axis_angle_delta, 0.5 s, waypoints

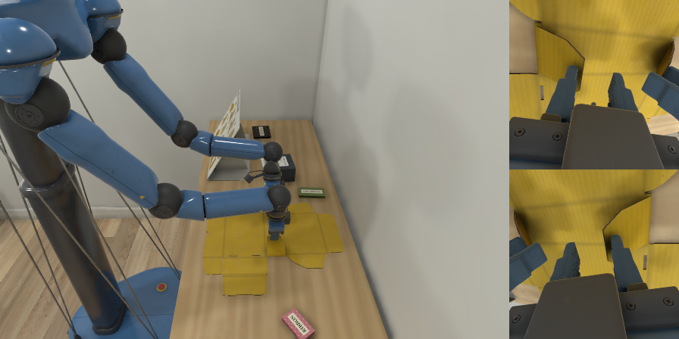R 602 -61 67, 0 32 -95, -1 -95 -32, 40. L 603 43 67, 0 -32 -95, -1 -95 32, 40. Base. Camera 502 -864 903, 3 81 -58, 100 -4 0

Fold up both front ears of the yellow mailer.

right position: -5.8 -3.3 3.9; rotation: -1.00 0.02 0.00 4.1
left position: -5.6 3.5 3.9; rotation: 1.00 0.03 -0.02 4.2
base: -0.1 0.1 0.0
